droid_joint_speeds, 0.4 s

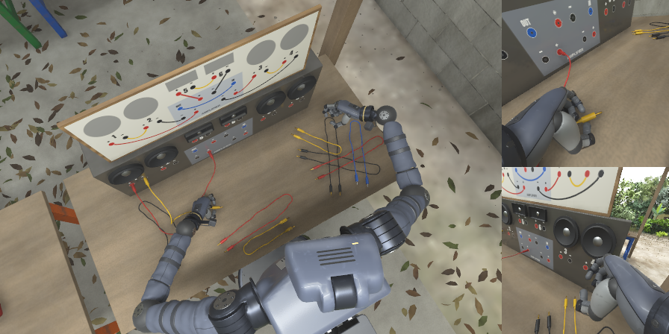R joints 0 50 14 89 101 -62 -25, 509 -405 204, 14 57 -81, 93 21 31, 11, tips 17 29 106, 18 65 108, 6 43 74, -10 40 66, -22 40 59. L joints 27 53 -65 100 61 -26 22, 439 158 4, -17 -37 -91, -91 41 0, 11, tips 17 -28 107, 17 -66 108, 7 -43 74, -10 -40 66, -21 -39 59. Torso joints 805. Base. Camera 171 118 1355, 25 -13 -96, -47 -88 0

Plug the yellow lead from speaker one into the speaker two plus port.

[0.01, 0.00, -0.01, -0.01, 0.00, 0.00, 0.00, 0.89, 0.000, 0.000, 0.000, 0.000, 0.000, 0.000, 0.000, 0.000, 0.000, 0.000, 0.000, 0.000, 0.000, 0.000, 0.000, -0.01, -0.04, -0.02, -0.06, 0.02, 0.03, -0.04, 0.88, 0.000, 0.000, 0.000, 0.000, 0.000, 0.000, 0.000, 0.000, 0.000, 0.000, 0.000, 0.000, 0.000, 0.000, 0.000, 0.000, 0.000, 0.000, 0.000]
